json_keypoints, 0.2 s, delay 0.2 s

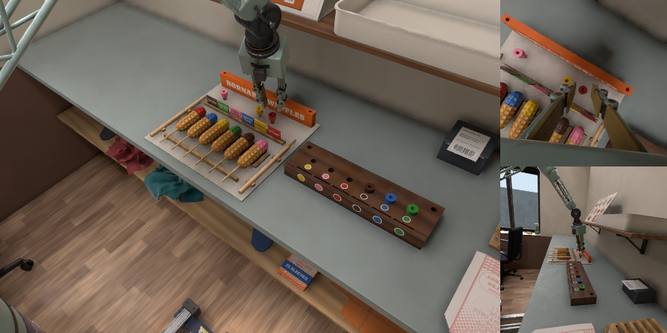R 992 31 874, 25 10 -96, 38 -92 0, 40. Camera 252 -576 1622, 48 47 -74, 65 -76 -7
{"arm": {"points": [962.5, 19.1, 989.8, 980.6, 58.7, 874.0, 1003.6, 3.1, 874.2]}}

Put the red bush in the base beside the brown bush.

{"arm": {"points": [962.1, 17.8, 984.9, 980.8, 58.4, 869.5, 1003.9, 2.9, 869.4]}}
